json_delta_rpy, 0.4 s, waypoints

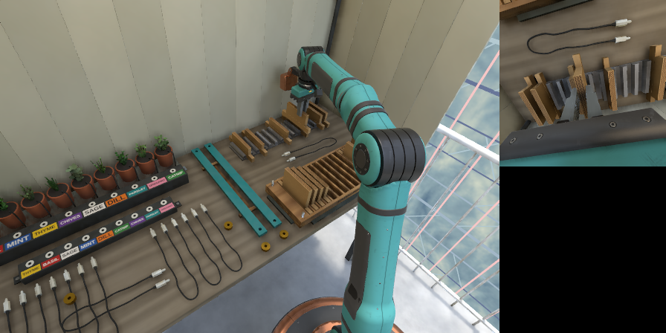R 827 -178 131, 0 0 -100, -23 97 0, 13. Base. Camera -26 397 805, 66 -27 -70, -36 -93 3

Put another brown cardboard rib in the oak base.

{"arm": {"position": {"x": -160.7, "y": -55.3, "z": 14.9}, "rotation": {"roll": 0.0, "pitch": 0.1, "yaw": 0.0}, "grip": 0.10}, "base": {"forward": 0.1, "left": 0.1, "turn_left": 0.0}}
